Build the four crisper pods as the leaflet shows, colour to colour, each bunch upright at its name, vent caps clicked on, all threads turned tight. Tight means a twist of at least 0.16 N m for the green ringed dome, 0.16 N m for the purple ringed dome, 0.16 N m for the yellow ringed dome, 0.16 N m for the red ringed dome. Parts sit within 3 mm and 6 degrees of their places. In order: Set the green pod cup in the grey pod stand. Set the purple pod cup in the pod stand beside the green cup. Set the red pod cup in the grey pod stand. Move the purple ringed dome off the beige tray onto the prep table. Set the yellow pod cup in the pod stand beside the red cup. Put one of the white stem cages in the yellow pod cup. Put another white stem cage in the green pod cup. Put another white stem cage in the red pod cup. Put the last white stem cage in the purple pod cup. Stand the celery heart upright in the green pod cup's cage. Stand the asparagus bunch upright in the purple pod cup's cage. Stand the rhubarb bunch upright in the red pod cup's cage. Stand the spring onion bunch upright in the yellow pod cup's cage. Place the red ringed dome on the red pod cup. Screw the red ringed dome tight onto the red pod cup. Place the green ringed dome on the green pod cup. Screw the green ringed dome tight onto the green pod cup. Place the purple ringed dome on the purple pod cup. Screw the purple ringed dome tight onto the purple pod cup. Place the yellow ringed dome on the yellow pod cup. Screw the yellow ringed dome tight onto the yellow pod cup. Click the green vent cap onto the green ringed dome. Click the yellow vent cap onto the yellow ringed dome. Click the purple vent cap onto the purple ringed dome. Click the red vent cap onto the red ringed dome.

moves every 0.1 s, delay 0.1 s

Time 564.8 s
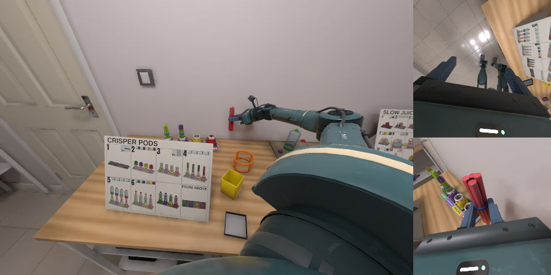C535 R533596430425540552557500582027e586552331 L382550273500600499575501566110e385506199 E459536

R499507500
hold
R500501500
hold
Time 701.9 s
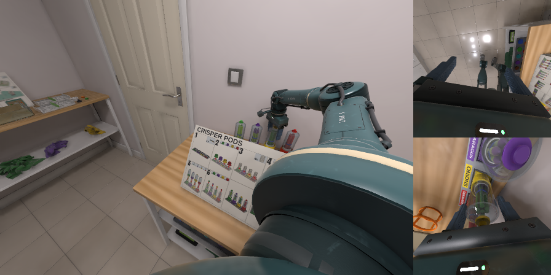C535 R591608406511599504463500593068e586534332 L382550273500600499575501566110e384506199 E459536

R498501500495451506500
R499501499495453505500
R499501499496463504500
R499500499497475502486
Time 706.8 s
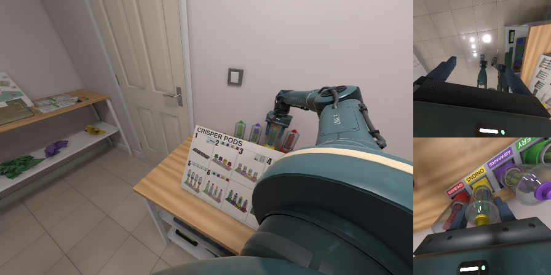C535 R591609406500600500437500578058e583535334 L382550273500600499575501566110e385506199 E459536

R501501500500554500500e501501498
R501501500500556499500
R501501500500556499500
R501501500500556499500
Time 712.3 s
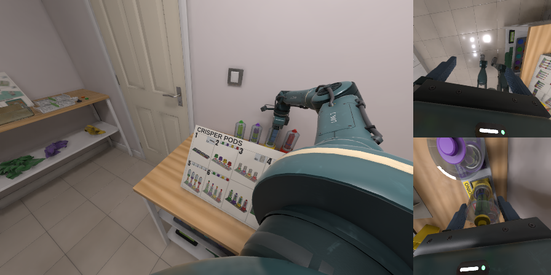C535 R591610406500600500512500599068e582534334 L382550273500600499575501566110e385506199 E459536

R500499500499444500500
R500500500499444500496
R500500500500444500500
R500500500500448500500
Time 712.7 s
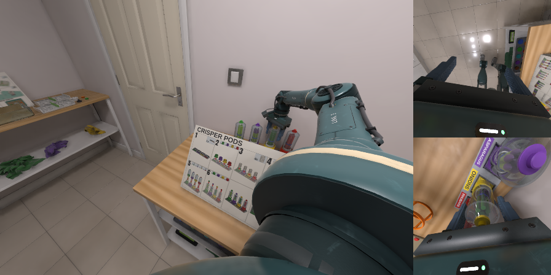C535 R591610406500600500443500582064e583534334 L382550273500600499575501566110e385506199 E459536

R500500500500467500500
R500500500500488500500
hold
R500500500500500500491
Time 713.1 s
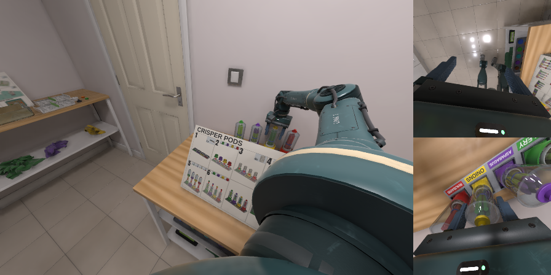C535 R591610406500600501421500562064e583535334 L382550273500600499575501566110e385506199 E459536

hold
hold
hold
hold
R500500500499500500495
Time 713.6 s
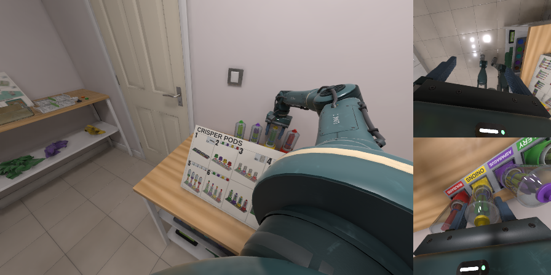C535 R591610406500600501421500562059e583535334 L382550273500600499575501566110e385506199 E459536

R500501500500504500500
R500501499500523500500
R501501499500544500500
R501501500500554500500
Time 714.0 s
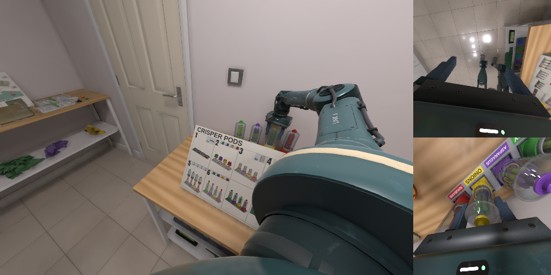C535 R591610406500600500455500589059e583534334 L382550273500600499575501566110e385506199 E459536

R501501500500556500500
R501501500500556500500e500501500
R500501500500556499500
R501501500500556499500
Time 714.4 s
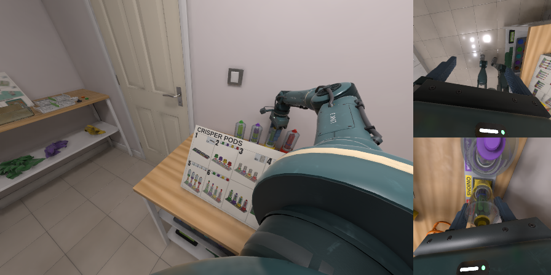C535 R591610406500600500535500594059e582534334 L382550273500600499575501566110e385506199 E459536

R501501500500556499500
R501501500500556499500
R501501499500552499510
R501501500500533499509
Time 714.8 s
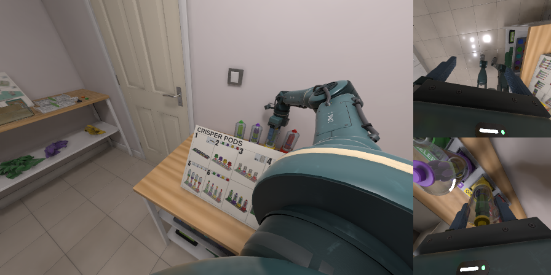C535 R591610406499600500588501548059e581533335 L382550273500600499575501566110e385506199 E459536

R500501500500513499500
hold
R499499500500496500500
R500499500500478500500
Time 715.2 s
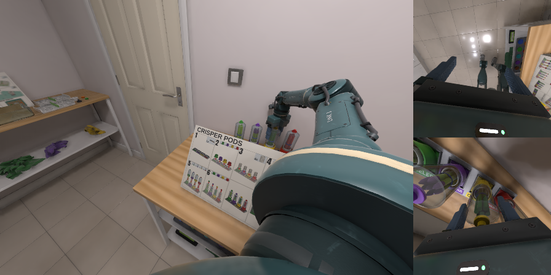C535 R591610406500600500592500539068e581532335 L382550273500600499575501566110e385506199 E459536

R500500500500459500500
R500500500500450501500
R500500500500448501500
R500500500500448500500
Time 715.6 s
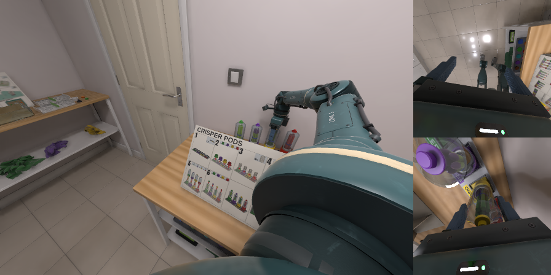C535 R591610406500600500547500588068e582533334 L382550273500600499575501566110e385506199 E459536

R500500500500448500496
R500500500500448500500
R500500500499452500500
R500500501499470500500
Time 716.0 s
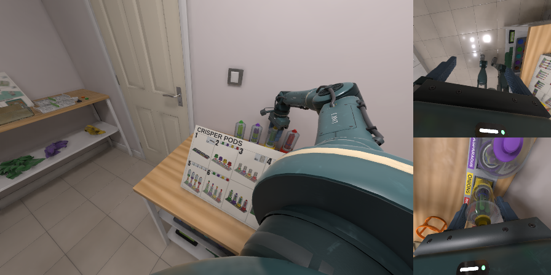C535 R591610406500600500468500595064e582534334 L382550273500600499575501566110e385506199 E459536

R500500501500489500500
R500500500
R500500499500500500491
hold
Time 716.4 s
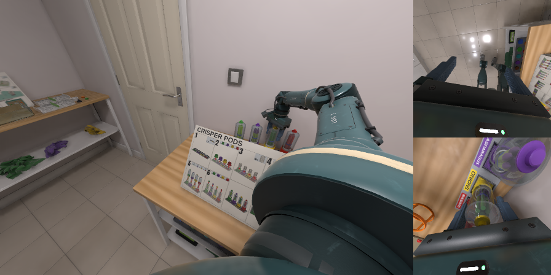C535 R591610406500600500464500593063e582534334 L382550273500600499575501566110e385506199 E459536

hold
hold
hold
R500500500500500500496
R500500500500503500500
